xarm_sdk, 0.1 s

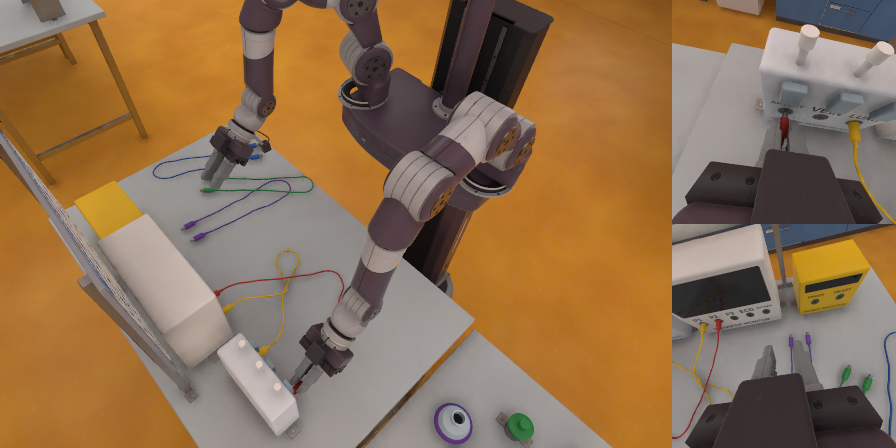R 475 -291 187, 75 0 -67, -1 -100 -1, 28. L 612 202 71, 74 0 -67, 0 -100 0, 13. Base. Camera 745 424 966, -42 -42 -80, -73 68 2
right.set_servo_cartesian([475.4, -291.4, 187.1, -179.3, -48.3, -0.9])
right.set_gripper_position(249)
left.set_servo_cartesian([612.4, 201.6, 70.8, -179.9, -47.6, -0.3])
left.set_gripper_position(115)
base.move(0.0, 0.0, 0.0)

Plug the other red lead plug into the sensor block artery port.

right.set_servo_cartesian([475.6, -291.6, 187.0, -179.4, -48.3, -0.9])
left.set_servo_cartesian([618.7, 201.9, 71.0, -179.9, -47.6, -0.3])
left.set_gripper_position(4)
base.move(0.1, 0.0, 0.0)
